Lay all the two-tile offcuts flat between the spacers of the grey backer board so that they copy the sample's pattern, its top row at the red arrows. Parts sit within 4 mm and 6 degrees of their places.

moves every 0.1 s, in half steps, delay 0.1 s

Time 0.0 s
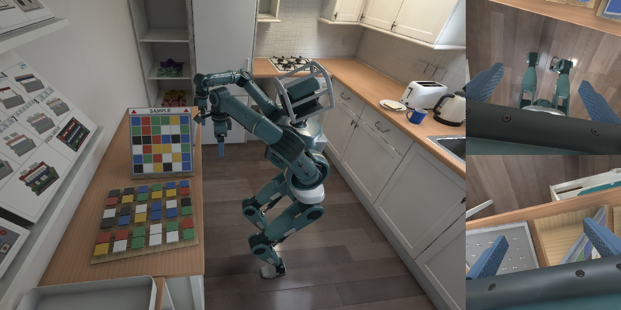C539 R463663529499600500511500401110e517622580 L489643440500600500489500599110e540603386

hold
R500496500 L500496500
R500486500e500486500 L500486500e500486500
R500472500e500470500 L500472500e500470500
R500460500e500460500 L500460500e500460500
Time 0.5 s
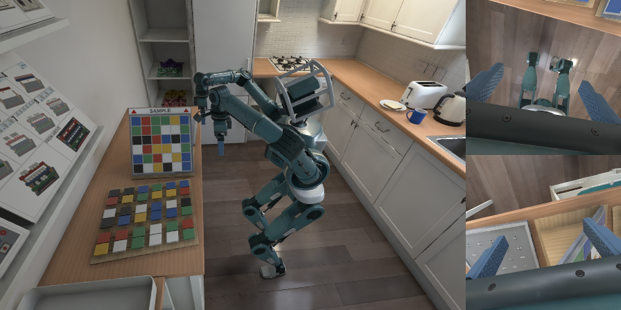C539 R463661529499600500511500401110e517621580 L489641440500600500489500599110e540602386

R500450500e499456498 L500450500e501458502
R500450500e499456498 L500450500e501458502
R500456500e500458500 L500456500e500458500
R500458500e500458500 L500458500e500458500
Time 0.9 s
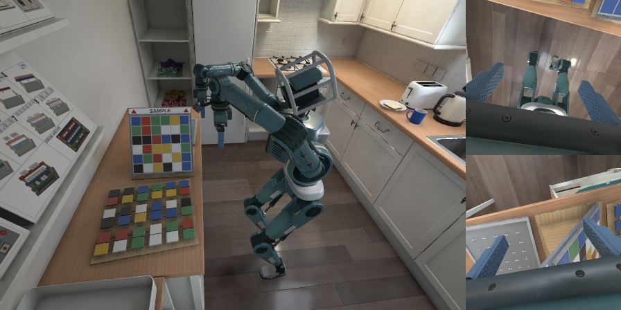C539 R463650529499600500511500401110e517612579 L489631440500600500489500599110e540593387

R500458500e500458500 L500458500e500458500
R500458500e500458500 L500458500e500458500
R500456500e500458500 L500456500e500458500
R500460500e500458500 L500460500e500458500
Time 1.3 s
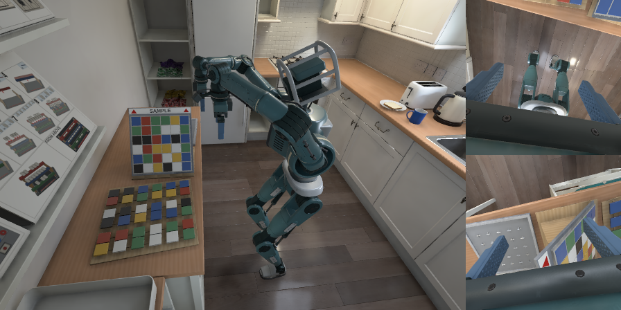C539 R463641529499600500511500401110e517602579 L489622440500600500489500599110e540583387

R500462500e500460500 L500462500e500458500
R500460500e500460500 L500460500e500458500
R500458500e500458500 L500458500e500458500
R500466500e501460502 L500466500e499460498
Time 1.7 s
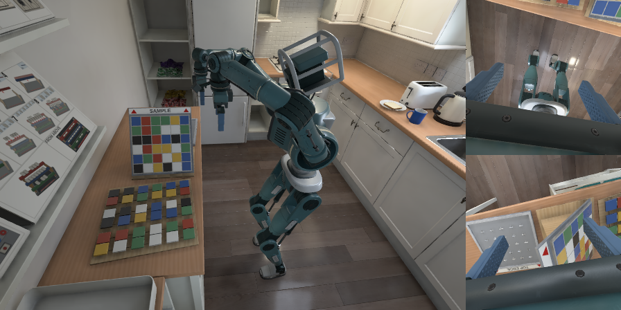C539 R463632529499600500511500401110e517594579 L489613440500600500489500599110e541574387

R500478500e499470503 L500480500e499468496
Re499486503 L500492500
hold
hold
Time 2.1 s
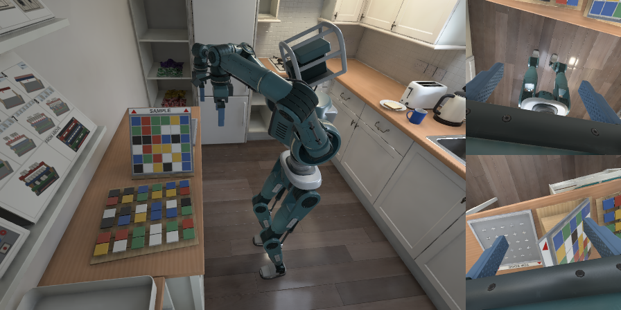C539 R463628529499600500511500401110e517587580 L489609440500600500489500599110e540568386

hold
hold
B501500501
L500500500 B504501508
B509502521
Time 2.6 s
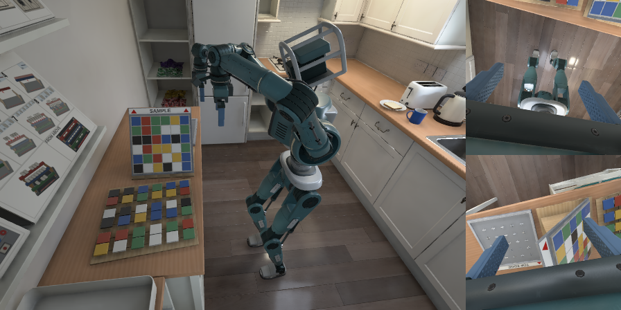C539 R463628529499600500511500401110e516587580 L489609439500600500489500599110e540568386

B515504534
B521506546
B526507556
B530508564
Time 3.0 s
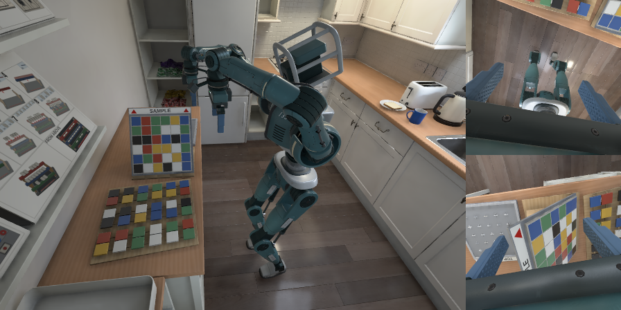C539 R451628512499600499522500403110e502587571 L488609426500600500478500597110e544568380

B533509570
B534510574
B535511577
B534511577
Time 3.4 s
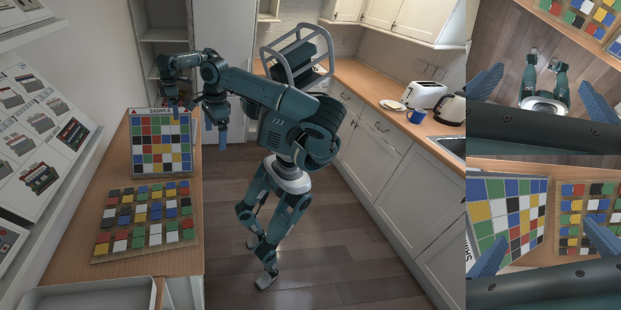C539 R433628476500600499543500409110e472587546 L487609400500600500457500590110e552568368

B533510573
B531509567
B528508560
B523506551
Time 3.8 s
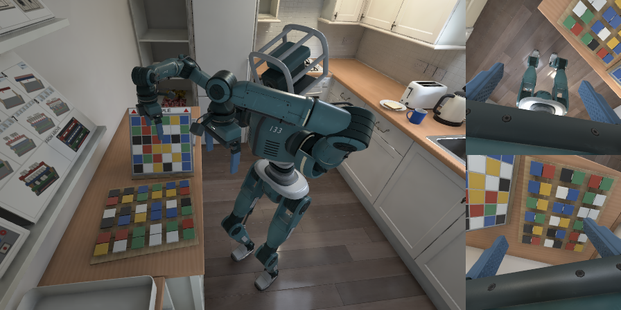C539 R424628438500600500561500421110e446587512 L493609374500600501439499579110e563568356

B518505540
B512503528
B507502515
hold
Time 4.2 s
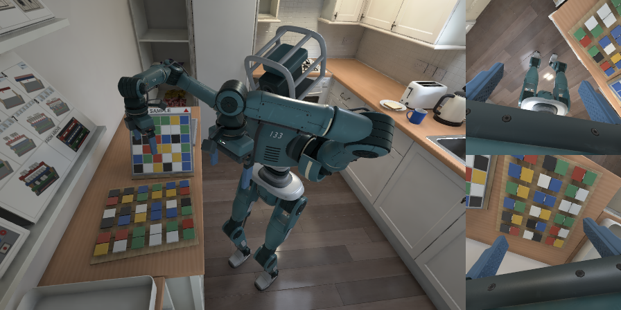C539 R423628417500600500569500428110e435587491 L498609362500600501431499572110e571568351

hold
hold
hold
hold
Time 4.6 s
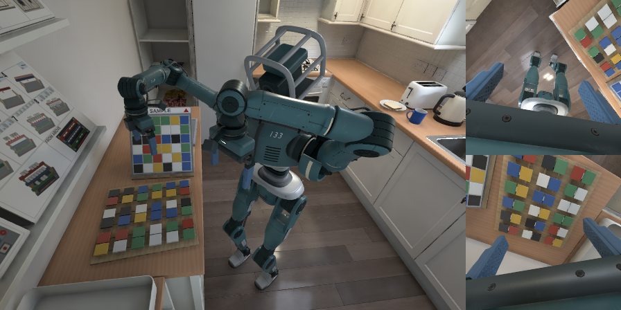C539 R423628417500600499569500428110e435587490 L498609362500600501431500572110e571568351

R498512494500508500460 L509506495500498500500
R496526489500518500460 L520512491
R496544480500532500460 L537520484500496500500
R496558474500542500460 L550528480500492500500
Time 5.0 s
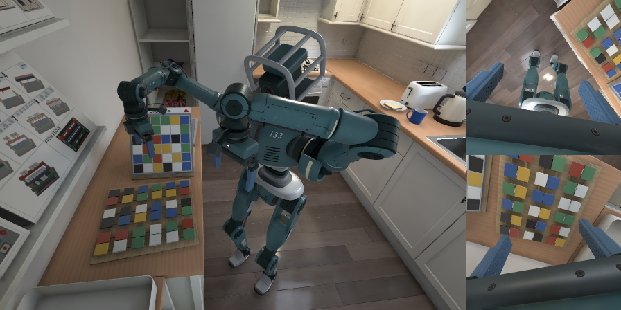C539 R422632415500600499562500422094e434588489 L501611361500600500430500571110e574568350

R494574466500554500467 L563536474500490500500e566520477
R492584461500562500500 L573540471500490500500e575524479
R491590459500566500500 L576542470500490500500e579532477
R491590459500568500500 L576544470502490499500e577540478
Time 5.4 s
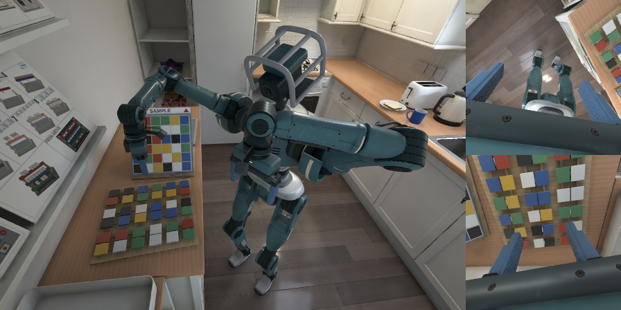C539 R421648408500600500525500403058e432591483 L516619355500600500425500566110e587573345

R489590459500568500500 L576544470501490497500e574554475
R488590462500566500500 L576544470499490498500e571566473
R486590461500566500500e489544453 L576542468500490500500
R486590461500568500500 L576542468500490500500
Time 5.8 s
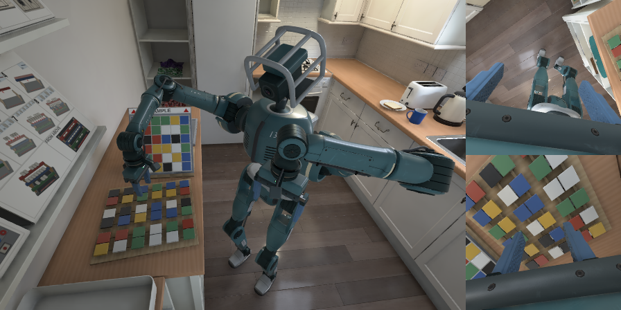C539 R418668399500600501475501403057e431596472 L532628349499600500420499560110e604584340

R486592462498568501500 L576544470499490498500
R484590463499566503500 L576544470499488498500e563588495
R484590463501568502500e500562448 L576542470499488498500
R484588463500566500500 L576542470499490498500
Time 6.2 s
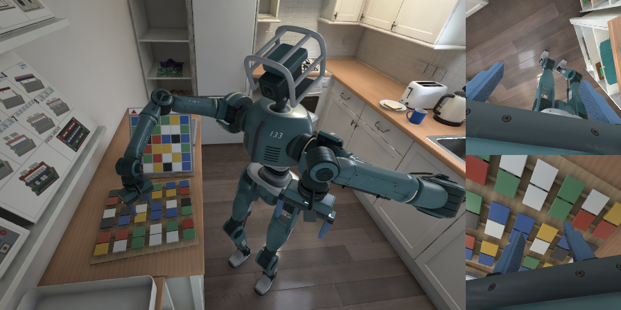C539 R414687391500600500431500427057e430607461 L549638342499600500415499553110e619601338

R483580467500560500500 L575542470499490498500
R483568472501552502500 L573542471500490500500
R488550476498540501500 L561536474500492500500
R493538483498528501500 L546526479499494498500
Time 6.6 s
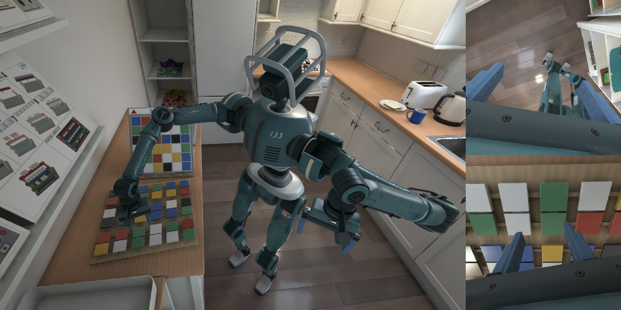C539 R411704384500600501407500462057e432620450 L564647336499600500411499546110e632621342

R493528490500520500500 L535518485499496498500e522528518
R493522492500516500500 L526514490499496498500
R496514495500510500500 L519510494e517502514
R499506496 L510504497e509496508
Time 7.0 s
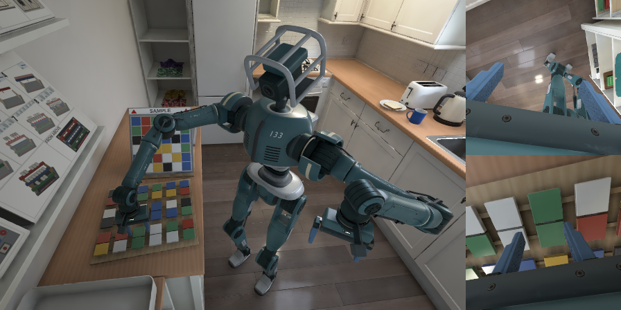C539 R410709381501600500403501476057e434625446 L571651333500600500410500544110e637630347

Le501496502
hold
hold
R491508497501502502500
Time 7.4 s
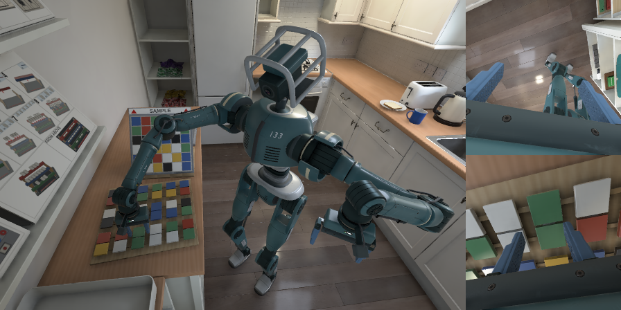C539 R409710381501600500403501477057e434626445 L572651332500600500410500544110e638629348

R486516494501504502500
R490524495500504500500
R496526499
R500520500 L500500500
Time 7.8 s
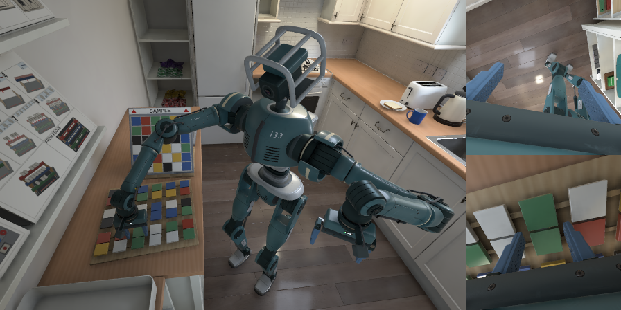C539 R407713380500600500402500479057e435629443 L572651332500600500410500544110e638629348

R500512500
hold
hold
R500498500500500500482
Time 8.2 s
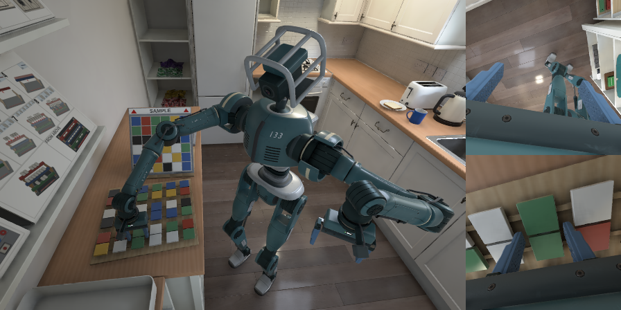C539 R407716380500600500402500479057e436632442 L572651332500600500410500544110e638629348

hold
hold
hold
hold
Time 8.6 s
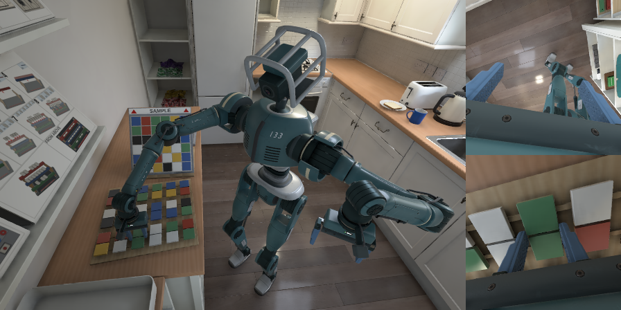C539 R407716380500600500402500479046e436631442 L572651332500600500410500544110e638629348

hold
R498488501500500500490
R499474503
R503462518500502500500
R511458536500506500500
R514444557500510500500e466446573
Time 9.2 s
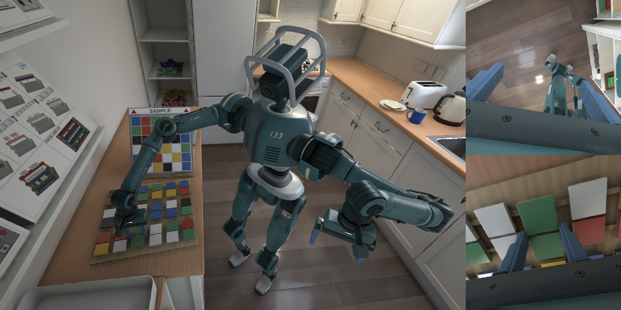C539 R408711381500600500402500480046e434627445 L572651332500600500410500544110e638629348

R516428570500512500500e467440590
R516412583500514500500e475430602
R516406591500514500500e484436608
R514400592502514499500e490456616
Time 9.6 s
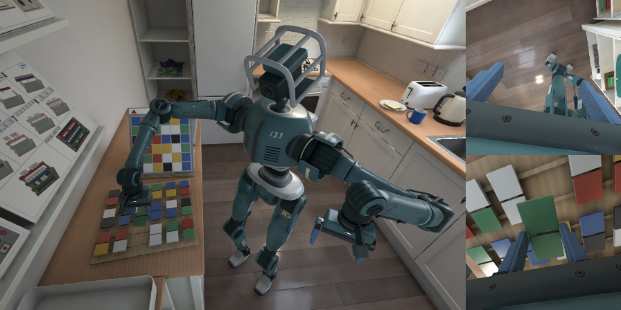C539 R411697396499600500401499488046e427614464 L572651332500600500410500544110e638629348

R508398592501514497500e499464611
R502398592502512499500
R498396589502512499500
R494394588502510499500
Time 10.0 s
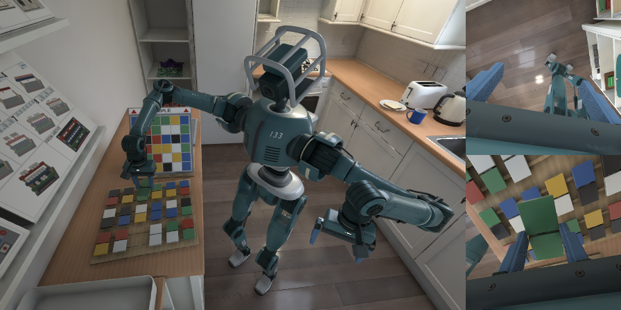C539 R413676416499600499400499498046e427605488 L572651332500600500410500544110e638629348

R492392588502510499500
R490392587502508499500
R488394583502506499500e526490563
R489406573502506499500
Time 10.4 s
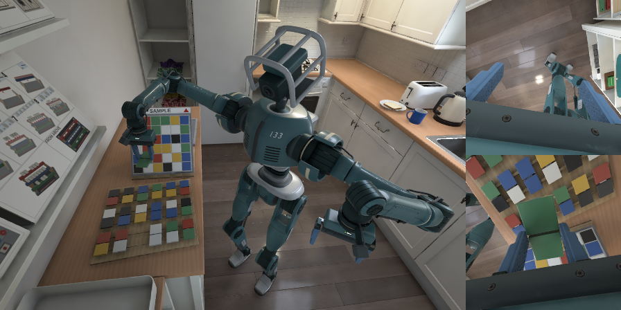C539 R412653435499600499400499505046e432602507 L572651332500600500410500544110e638629348

R491422559
R492444542
R494464527502502499500
R497484511
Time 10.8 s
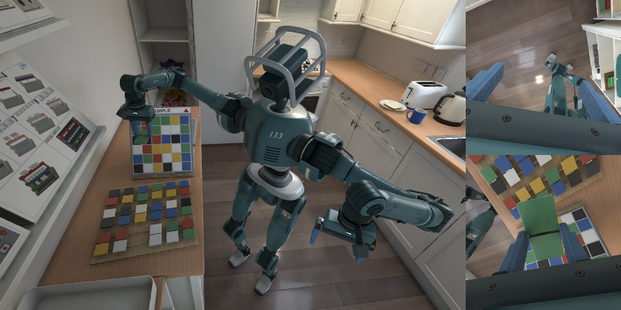C539 R410636448499600499400500508046e435601516 L572651332500600500410500544110e638629348

R499494503
hold
R500500500
B499499499
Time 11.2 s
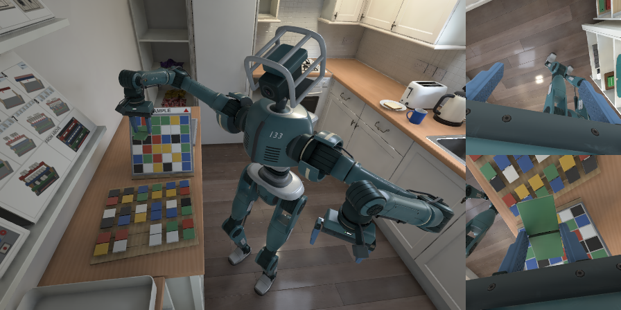C539 R410634449500600500400500509046e436601516 L572651332500600500410500544110e638629348

B498495490
B495488474
B492480457
B489474445
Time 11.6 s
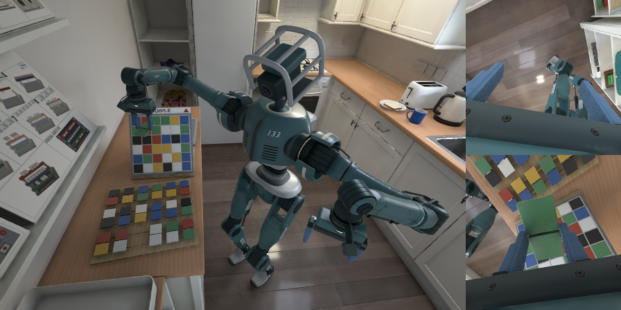C539 R409634459499600501401499514046e437601522 L565651334500600500412500548110e633629347

B487472440
B488473444
B490477453
B493484467
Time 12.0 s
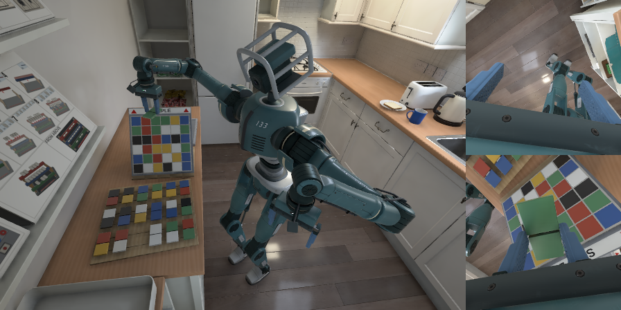C539 R408634496500600500405500530046e447601552 L541651346500600500422500562110e611629347

B497493484
hold
hold
hold
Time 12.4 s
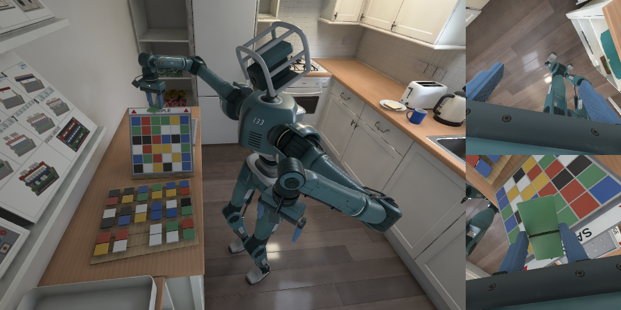C539 R409634505500600500406500534046e452601563 L535651350500600500425500566110e602629348

hold
hold
hold
hold
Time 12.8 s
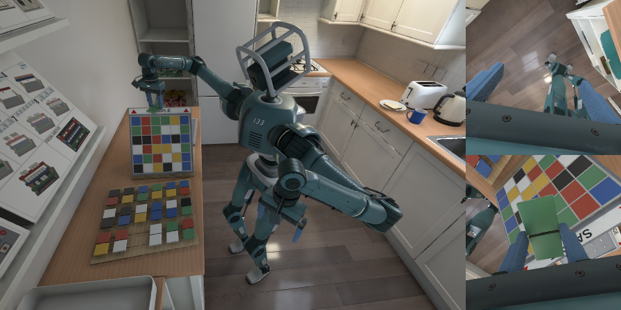C539 R409634505500600500406500534046e451601563 L535651350500600500424500566110e602629347

R492496513500502500500
R480492531500506500500
R468488552500510500500
R457486570500514500500
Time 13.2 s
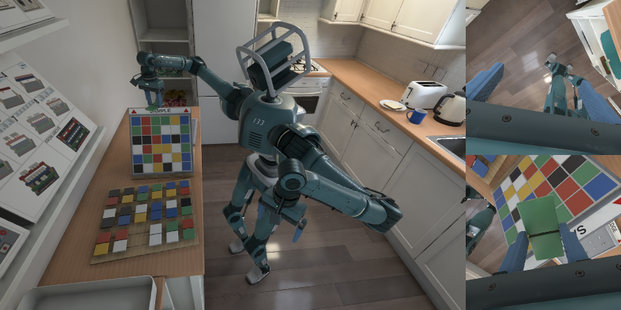C539 R406633509500600500407500537046e452602563 L535651350500600500424500566110e602629347

R445486591500518500500
R439488605500522500500
R440498615503524501500e504504507
R442510617503526501500e504502505
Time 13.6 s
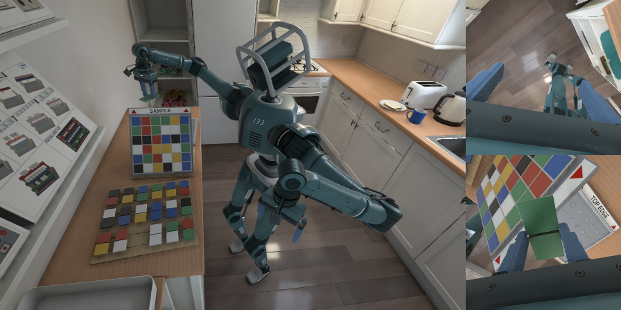C539 R394631529500600499413501550046e453605566 L535651350500600500424500566110e602629347

R447532611503530501500e499512504
R453556603503534501500e497520505
R461582588503536501500e499530509
R468600573501538502500e499530511
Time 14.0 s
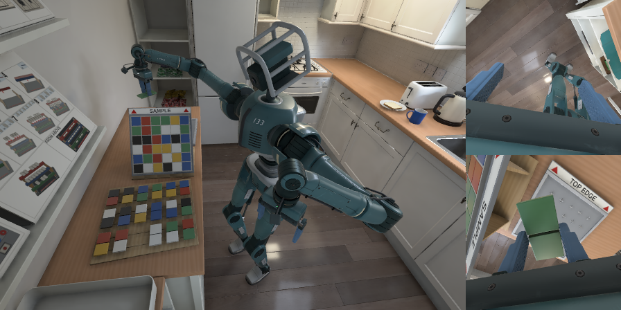C539 R383640552500600500427500568046e453607567 L535651350500600500424500566110e602629347

R476612558501538502500e502536512
R483618547501538502500e502542512
R487622540501538502500e499542509
R488624535501538502500e494536502
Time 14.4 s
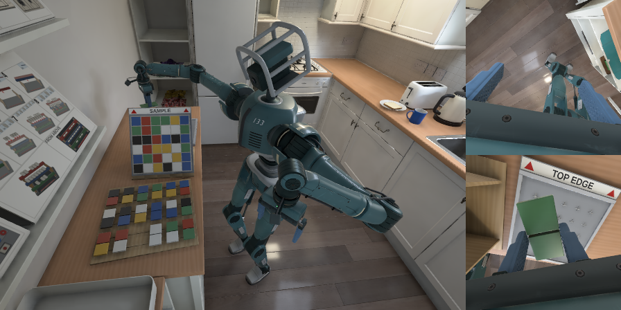C539 R378664564500600500449500586046e453615569 L535651350500600500424500566110e602629347

R492626534500538500500e490534495
R494622529500536500500e484532488
R496612526501534502500e481528485
R496598522501530502500e483530485
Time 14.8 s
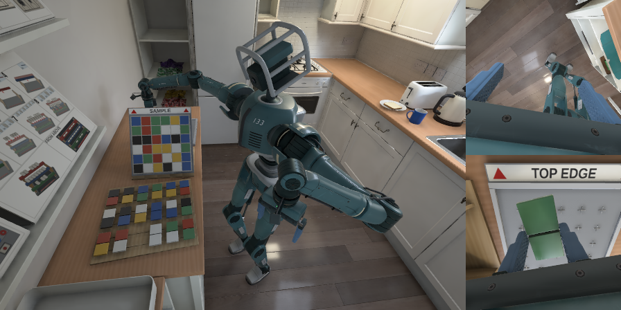C539 R377690571501600500475500597046e451622568 L535651350500600500424500566110e602629347

R499578517501522502500e484528482
R500560513500518500500e486526481
R500542508500512500500
R500528506500508500500
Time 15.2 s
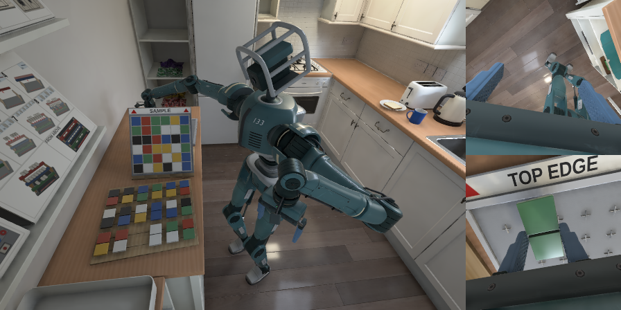C539 R376706575500600500491500600046e447628564 L535651350500600500424500566110e602629347

R499512503
hold
hold
hold
R508514500
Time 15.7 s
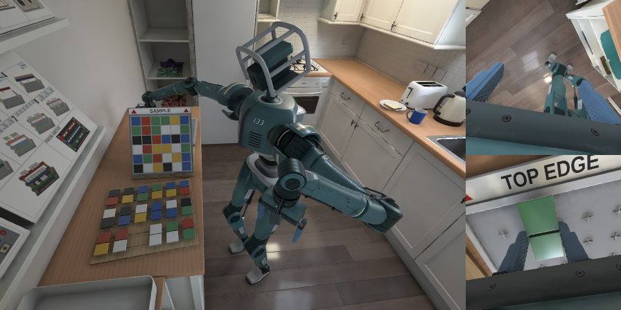C539 R376709575500600500493500600046e446630562 L535651350500600500424500566110e602629347

R512526498500502500500
R510530499
R504526501
R500518500
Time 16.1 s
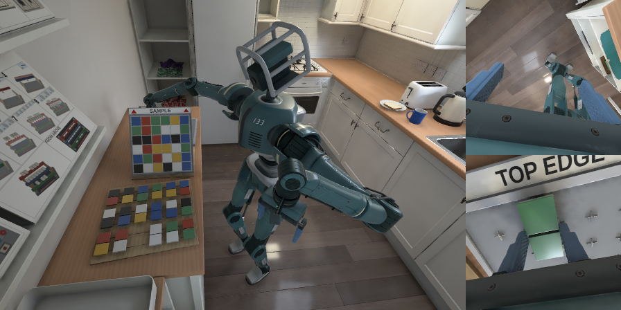C539 R378713575500600500494500600046e447631563 L535651350500600500424500566110e602629347

R499512498
hold
R500502500500500500511
hold
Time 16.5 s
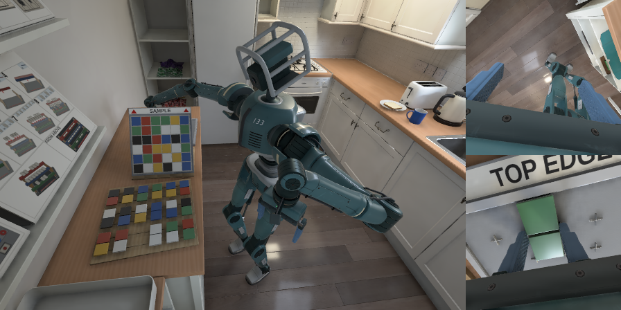C539 R378716575500600500494500600046e446633562 L535651350500600500424500566110e602629347

hold
hold
hold
hold
R500488500
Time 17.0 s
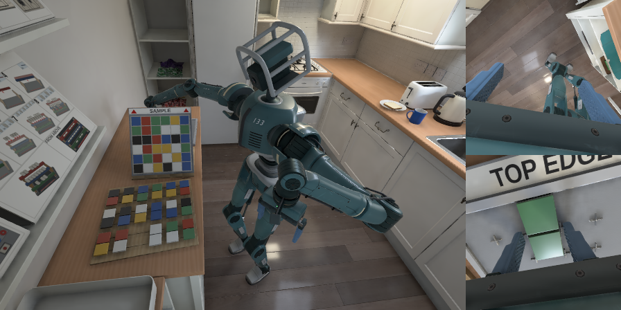C539 R378716575500600500494500600057e446633562 L535651350500600500424500566110e602629347

R500472500
R501456496500494500500
R499442490500486500500
R500422485500480500500
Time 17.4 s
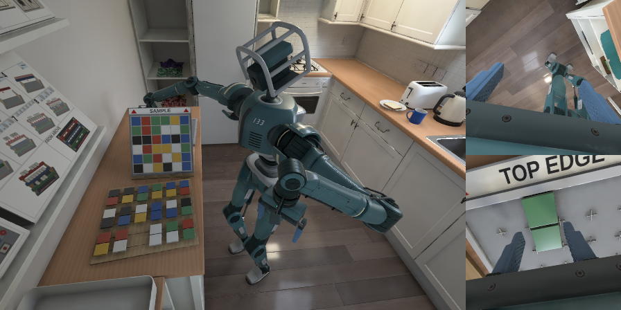C539 R378709574500600500491500600057e447630564 L535651350500600500424500566110e602629347

R500402481500476500500
R501384477500472500500
R502374472499468498500
R503370470499466498500
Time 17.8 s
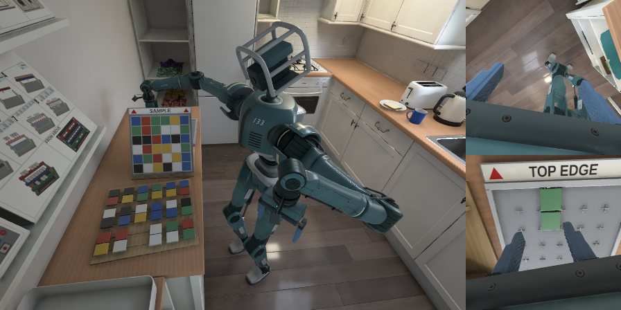C539 R378687570499600500472500596057e452624569 L535651350500600500424500566110e602629347

R504370465499466498500
R506370460499466498500
R509374455501464497500e493460485
R515380447502464499500
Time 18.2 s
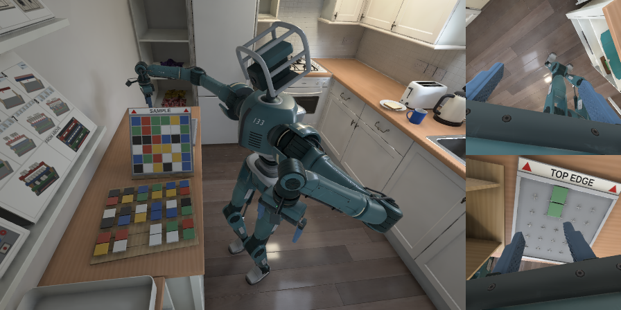C539 R379659562500600500448500586057e453619570 L535651350500600500424500566110e602629347

R519384435499464498500
R525400419499466498500
R530418401499468498500
R536442388499470498500
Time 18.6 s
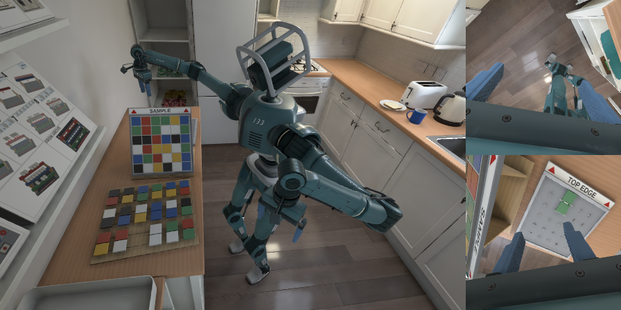C539 R384635547499600500428499569057e451610566 L535651350500600500424500566110e602629347

R539462377499474498500
R541482372499476498500e486480475
R540494368497478499500e484476469
R538502368497480499500e480476462
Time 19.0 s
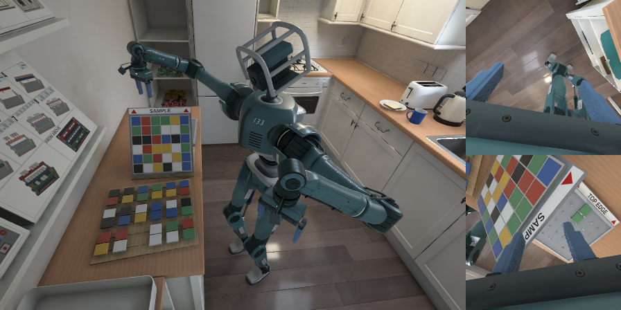C539 R393628521500600501416499554057e448606561 L535651350500600500424500566110e602629347

R538508367497480499500e475478453
R540514366498480501500e473480448
R538518368498482501500e473480439
R538522368497482499500
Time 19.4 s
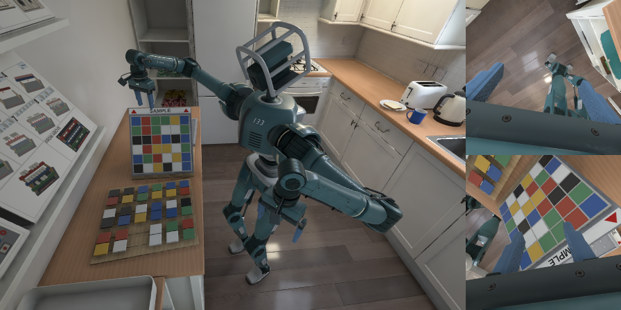C539 R402630493499600501409499541057e444601552 L535651350500600500424500566110e602629347

R538526367497482499500
R536530367497482499500
R535536372499482498500
R534544374497484499500e479496406
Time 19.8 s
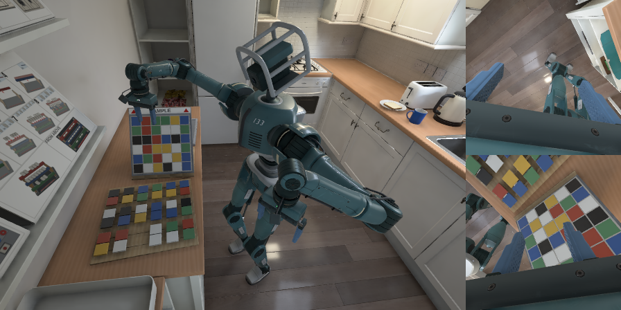C539 R410635465500600501404500528057e438597535 L535651350500600500424500566110e602629347

R532552377497484499500e485502406
R534564382498484501500e487514406
R535576391498484501500e490524409
R535586399497484499500
